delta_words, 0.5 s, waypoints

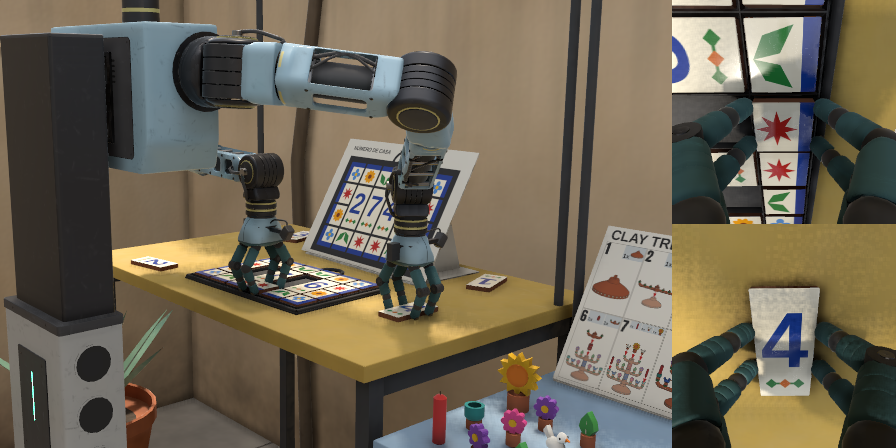R 135 427 1470, 0 100 0, 66 0 -75, 46, tips 19 -31 131, 19 32 131, -19 32 131, -19 -31 131. L -142 419 1592, -1 100 0, -74 -1 -67, 47, tips 19 31 131, 19 -32 131, -19 -32 131, -19 31 131. Base. Camera 442, 0 19 98, 100 -1 0

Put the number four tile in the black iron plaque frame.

R down 1 tipaway 0 close 16t500509497i500483496m500483496r500516496 L left 7 up 20 away 6 tipaway 0 open 16t500508500i500493500m500493500r500508500 B500500500
